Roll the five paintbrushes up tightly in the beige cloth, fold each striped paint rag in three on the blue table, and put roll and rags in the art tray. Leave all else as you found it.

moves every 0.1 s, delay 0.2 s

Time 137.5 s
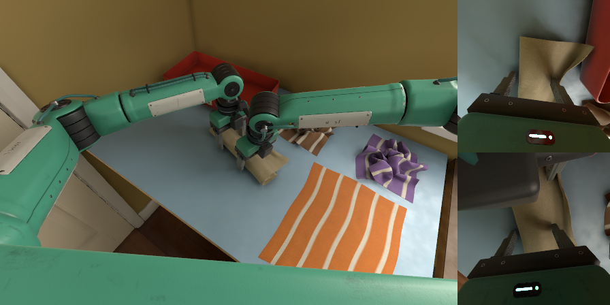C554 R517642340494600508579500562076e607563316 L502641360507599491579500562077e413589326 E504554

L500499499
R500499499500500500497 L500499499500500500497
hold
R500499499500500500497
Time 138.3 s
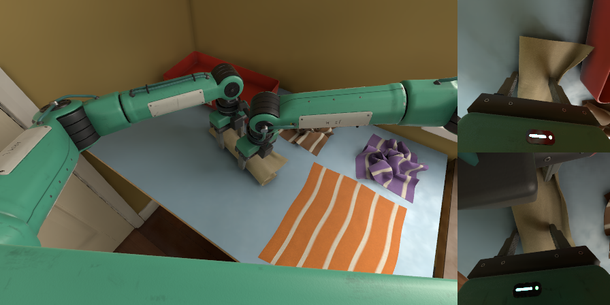C554 R517642340494599508579500562067e607563316 L502642359507599492579500562068e413589326 E504554

hold
hold
R500499499500500500497
hold
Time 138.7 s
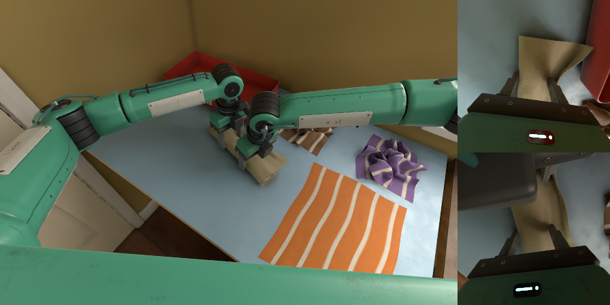C554 R517642340494599508579500562064e607563316 L502642359507599491579500562062e413589326 E504554

hold
R500500500500500500497 L500499500500500500497
hold
hold
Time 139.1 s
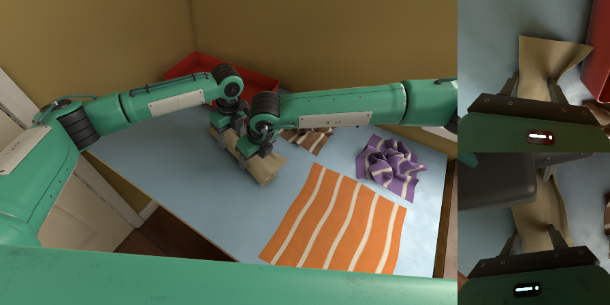C554 R517642340494599508579500562061e607563316 L502642359507599491579500561062e413589326 E504554

hold
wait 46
R500499499501500500497 L500499499500500500497
hold
R500499499500500500497 L500499499501500500497
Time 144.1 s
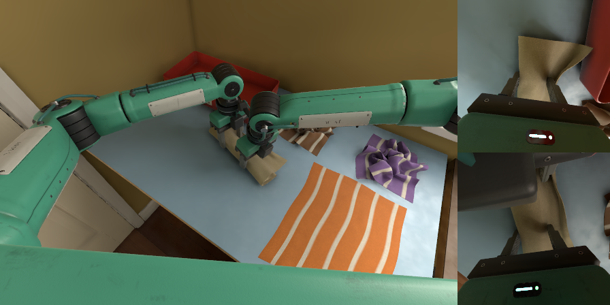C554 R517643340494599508579500562058e607563316 L502642360507599491579500561059e413589326 E504554

Le501497502
hold
hold
hold
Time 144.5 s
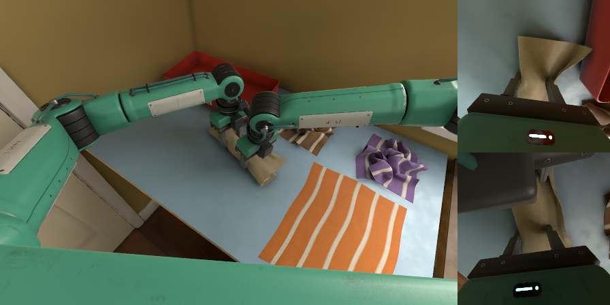C554 R517642340494599508579500562052e608563316 L502641360506599492579500561053e413588326 E504554

R500499499500500500497 L499499499500500500497
hold
hold
hold
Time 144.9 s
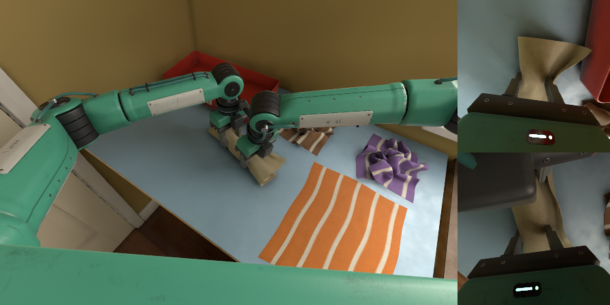C554 R517642340494599508579500562049e608563316 L502641359506599492579500561050e413588326 E504554

R500499499500500500497 L500499499500500500497
hold
L500499499500500500497
hold
hold
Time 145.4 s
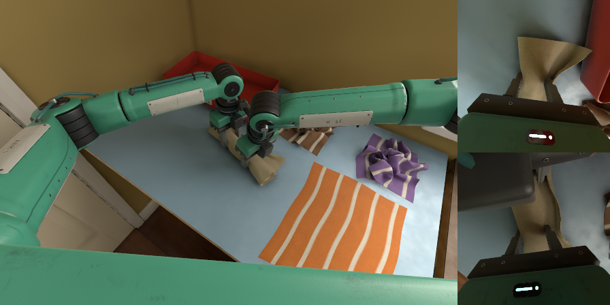C554 R517642340494599508579500562046e608563316 L502641359506599492579500561044e413588326 E504554

hold
hold
hold
hold
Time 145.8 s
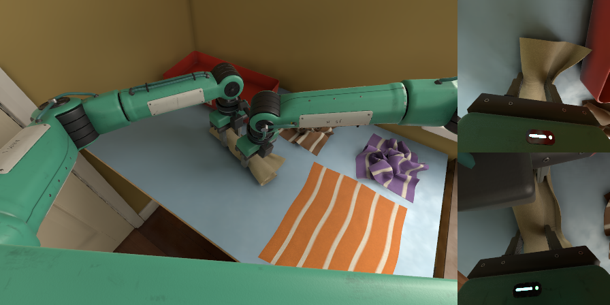C554 R517642340494599508579500562046e608563316 L502641359506599492579500561044e413588326 E504554

hold
hold
hold
hold
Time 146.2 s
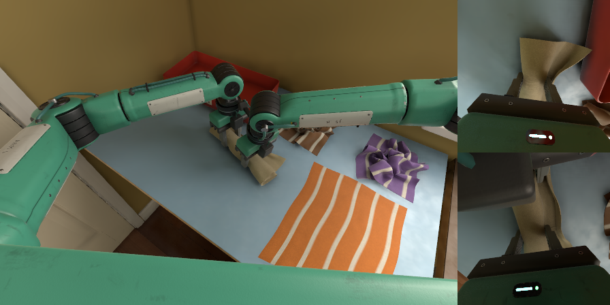C554 R517642340494599508579500562046e608563316 L502641359506599492579500561044e413588326 E504554

hold
hold
hold
hold
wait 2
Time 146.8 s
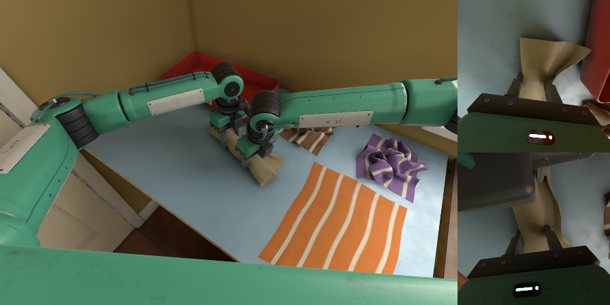C554 R517642340494599508579500562046e608563316 L502641359506599492579500561044e413588326 E504554

hold
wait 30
R500499499500500500497 L500499499500500500497
hold
R500499499501500500497
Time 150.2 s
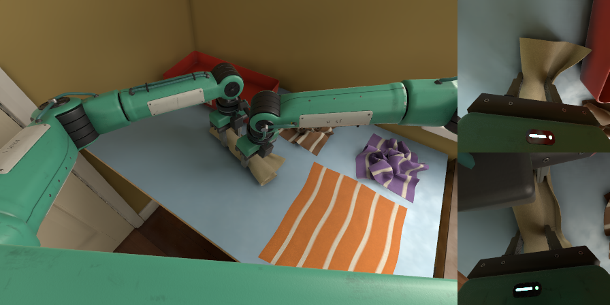C554 R517642340494599508579500562046e608563316 L502641359506599492579500561044e413588326 E504554

hold
R500500499500500500500
hold
R499500499500500500497 L500499499500500500497
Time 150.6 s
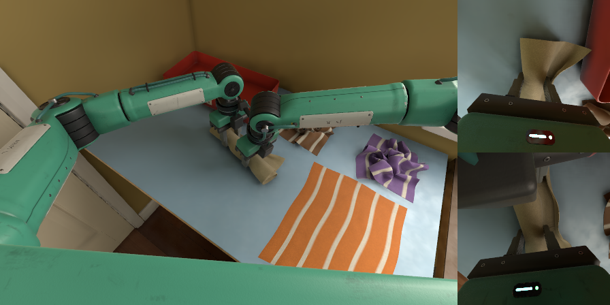C554 R517642340493599509579500562041e608563316 L502641359506599492579500561041e413588326 E504554

hold
R500499500 L500499500500500500497
hold
hold
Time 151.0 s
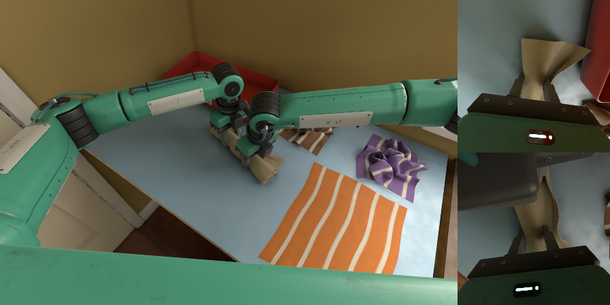C554 R517642340493599508579500562038e608563316 L502641359506599492579500561039e413588326 E504554

hold
hold
hold
hold
